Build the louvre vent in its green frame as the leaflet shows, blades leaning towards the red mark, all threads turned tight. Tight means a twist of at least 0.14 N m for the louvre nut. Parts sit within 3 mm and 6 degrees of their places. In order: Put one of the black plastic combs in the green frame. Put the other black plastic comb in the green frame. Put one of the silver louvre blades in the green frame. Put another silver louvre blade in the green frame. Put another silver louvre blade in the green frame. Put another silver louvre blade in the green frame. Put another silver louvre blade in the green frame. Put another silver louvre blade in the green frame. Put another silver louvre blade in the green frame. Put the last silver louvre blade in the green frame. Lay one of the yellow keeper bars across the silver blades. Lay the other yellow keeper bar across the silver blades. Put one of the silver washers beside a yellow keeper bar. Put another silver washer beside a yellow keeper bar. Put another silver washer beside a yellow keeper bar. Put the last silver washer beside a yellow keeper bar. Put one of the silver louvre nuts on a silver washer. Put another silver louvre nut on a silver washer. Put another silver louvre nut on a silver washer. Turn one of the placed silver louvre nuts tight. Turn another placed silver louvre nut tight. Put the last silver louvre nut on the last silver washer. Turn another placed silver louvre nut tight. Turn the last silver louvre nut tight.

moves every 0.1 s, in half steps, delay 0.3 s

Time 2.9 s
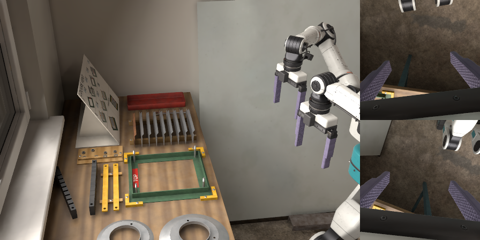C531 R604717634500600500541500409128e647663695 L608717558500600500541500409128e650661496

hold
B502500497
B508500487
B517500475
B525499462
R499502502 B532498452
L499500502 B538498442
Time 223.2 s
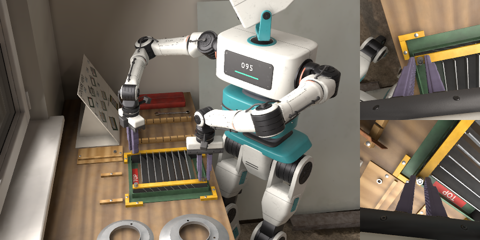C531 R452762632500600500573500432019e464679704 L521762585500600500400500495020e563665530

R500500500500390500500
R500500500500390500500
R500500500500390500500
R500500500500390500500
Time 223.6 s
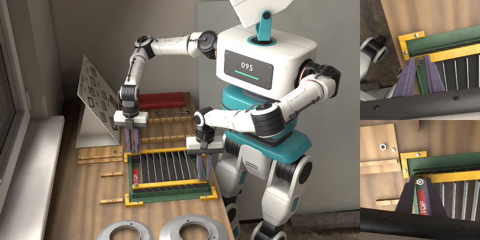C531 R452762631500600501600500499019e464679703 L521762585500600500400500495020e563665530

R500500500500390500500
R500500500500390500500
R500500500500390500500
R499500502500390500500e497490498
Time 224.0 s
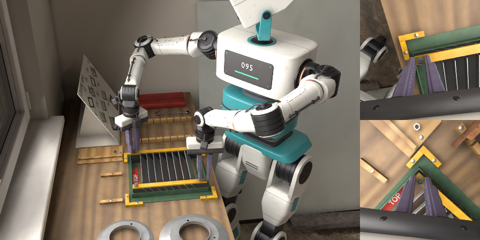C531 R452762631500600500568500573019e464679703 L521762585500600500400500495020e563665530

R499500502501390498500
R500500500500396500500 L500500500
R501500498500436500500
R500500500500478500500
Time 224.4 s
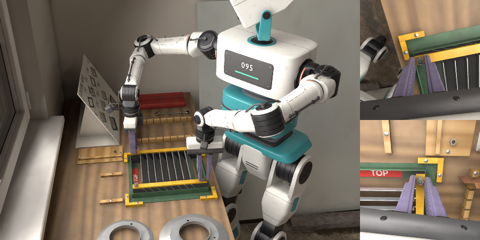C531 R452762632500600501481499598019e463677703 L521762585500600500400500495020e563665530

hold
hold
R500500500500500500481 L500500500500500500480
hold
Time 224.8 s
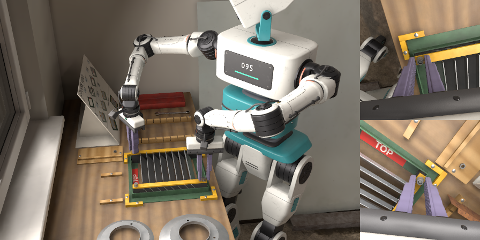C531 R452762631500600501444499583019e463677703 L521762585500600500400500495020e563665530

hold
hold
hold
hold
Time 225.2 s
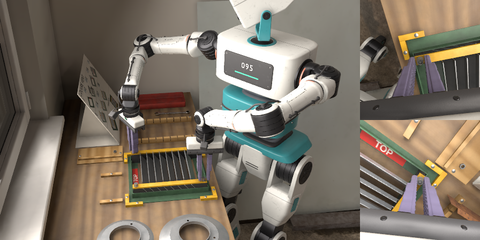C531 R452762632500600501444499583012e463677703 L521762585500600500400500495012e563665530

R500500500500508500500 L500500500500508500500
R500500500500548500500 L500500500500548500500e495488504
R500500500500592500500e501498503 L500500500500590500500
R500500500499612502500 L500500500500610500500
R500500500499614502500 L502500501500612500500
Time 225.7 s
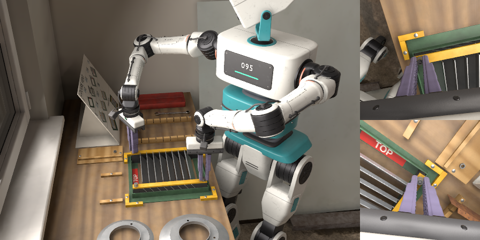C531 R452762632500600501446499584012e463677703 L521762585500600500400500497012e563665530

R500500500500614500500 L502500501500612500500
R500500500500614500500 L503500499500614500500
R500500500500616500500 L503500499500614500500
R500500500500616500500 L503500499501614498500
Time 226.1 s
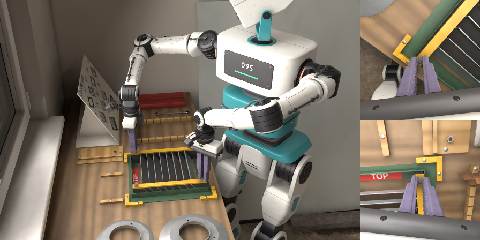C531 R452762632500600500520500598012e464677703 L521762585500600500425500566012e562662531

R499500497500614500500 L503500499501614498500
R499500497500614500500 L503500499500612500500
R499500497499614502500 L501500498500612500500
R499500497501614503500 L502500497500614500500e498492503
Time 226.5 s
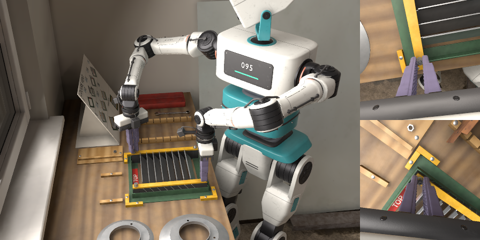C531 R452762632500600500593500538012e464679704 L521762585500600500513500599012e561661531

R499500497500614500500e498498496 L502500497500614500500
R499500497500614500500 L502500497498612499500
R499500497499616502500 L502500497498612499500
R499500497499616502500 L502500497498614499500
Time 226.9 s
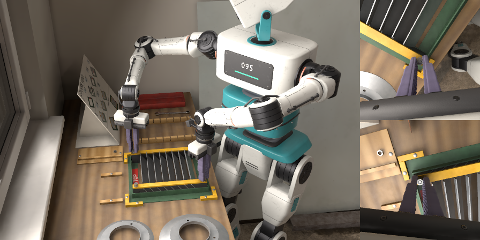C531 R452763632500600501589501454012e464679703 L521762586500600500583500555012e561660532

R498500499499614502500 L501500498498614499500
R498500499499614502500 L501500498500614500500
R498500499499616502500 L501500498500612500500
R498500499499616502500 L499500497498612499500
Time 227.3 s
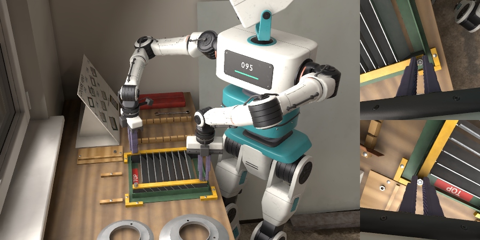C531 R452763632500600501532501405012e464680703 L521762586500600500599500483012e561659532

R498500499499614502500 L499500497498614499500e498490503
R498500499499614502500e502502501 L499500497500614500500
R498500499499614502500 L499500497500614500500
R500500500499606502500 L501500498500612500500
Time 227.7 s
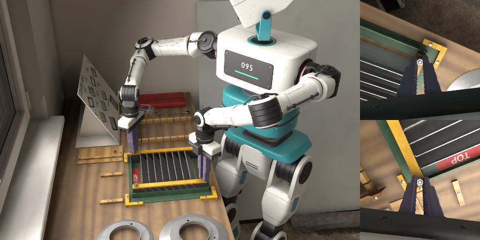C531 R452763632500600501439501421012e465682704 L521762585500600500542500409012e560659532

R500500500500566500500 L500500500500612500500
R500500500500524500500 L500500500500606500500
L500500500500566500500
L500500500500524500500
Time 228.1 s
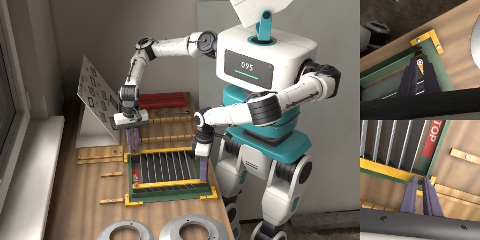C531 R452763632500600500402500482012e465682704 L521763585500600500469500405012e560658533

hold
hold
R500500500500500500510 L500500500500498500510
R500500500500500500507 L500500500500498500507
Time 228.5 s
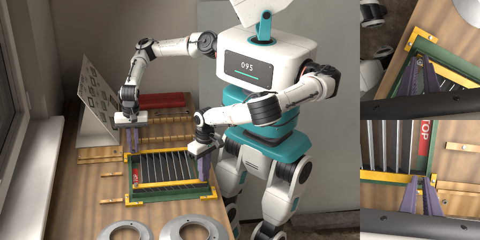C531 R452763632500600500400500492012e465682704 L521763585501600500426500432012e560658533

L500500500500500500500
hold
hold
hold
